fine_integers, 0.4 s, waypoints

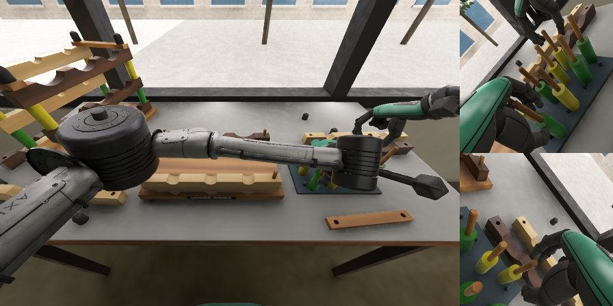R 565 -408 872, 0 0 -100, 90 43 0, 43, tips 15 17 124, 24 76 125, 6 76 125, -10 41 66, -22 39 59. L 464 -245 845, 16 -7 -98, -88 44 -18, 34, tips 15 -23 124, 24 -71 125, 6 -72 125, -10 -40 66, -21 -39 60. Base. Head 0 30. Camera 202 -1 1183, 70 0 -71, 0 -100 0
56459,-40825,87227,-16801,-26518,36,4331,1509,1740,12447,2386,7578,12520,587,7566,12493,-977,4074,6559,-2161,3914,5938,46405,-24497,84473,-15935,25800,-2261,3354,1516,-2269,12415,2390,-7093,12501,623,-7154,12502,-980,-3997,6648,-2092,-3911,5984,0,0,0,-32,5317

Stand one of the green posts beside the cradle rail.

56478,-40812,87266,-16802,-26522,34,4335,1510,1725,12367,2384,7577,12518,579,7555,12489,-979,4078,6573,-2142,3914,5940,46440,-24506,83100,-15935,25784,-2283,3418,1529,-2233,12420,2435,-7149,12535,619,-7193,12508,-1059,-3999,6592,-2064,-3915,6001,2,-11,-2,-43,5313
